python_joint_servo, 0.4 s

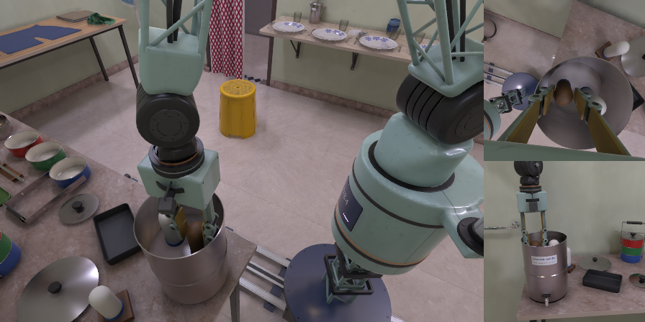R joints -15 33 133 0 14 124, 562 145 250, 0 0 -100, 95 -32 0, 54. Torso joints 267. Camera 457 473 799, -1 -72 -69, -100 1 0
arm.servo_j([-0.266, 0.581, 2.316, 0.001, 0.245, 2.159])
arm.gripper.move(0.054)
torso.move(0.267)

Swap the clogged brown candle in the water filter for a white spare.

arm.servo_j([-0.267, 0.581, 2.317, 0.001, 0.242, 2.161])
arm.gripper.move(0.013)
